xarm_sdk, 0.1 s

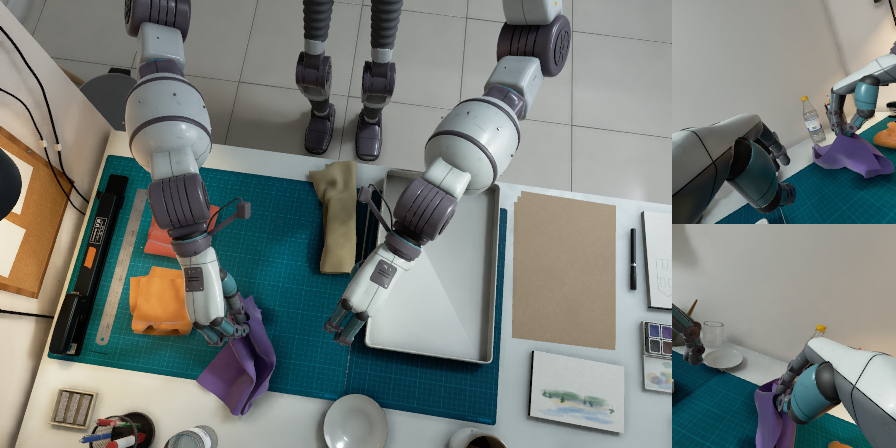R 856 -104 112, 26 35 -90, 96 2 28, 0, tips 21 52 152, 30 69 154, 6 66 153. L 820 78 123, 39 -34 -86, -86 19 -47, 30, tips 21 -32 153, 30 -83 155, 6 -83 155. Base. Camera 924 78 1038, -29 -3 -96, -14 99 1
right.set_servo_cartesian([855.8, -104.1, 111.9, 162.7, -19.0, 97.3])
right.set_gripper_position(0)
right.move_thumb(20.8, 52.0, 151.5)
right.move_index(30.3, 68.6, 153.9)
right.move_middle(5.5, 66.4, 152.9)
left.set_servo_cartesian([819.9, 77.6, 123.0, -151.5, -12.9, -109.4])
left.set_gripper_position(215)
left.move_thumb(20.8, -32.4, 153.3)
left.move_index(30.1, -82.9, 154.9)
left.move_middle(5.7, -82.9, 154.9)
base.move(0.0, 0.0, 0.0)

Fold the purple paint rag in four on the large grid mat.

right.move_thumb(22.7, 60.2, 148.9)
right.move_index(29.5, 61.5, 151.3)
right.move_middle(5.9, 65.5, 152.7)
left.set_gripper_position(214)
left.move_thumb(21.0, -33.1, 153.3)
left.move_index(30.1, -82.3, 154.9)
base.move(-0.1, -0.2, 0.0)
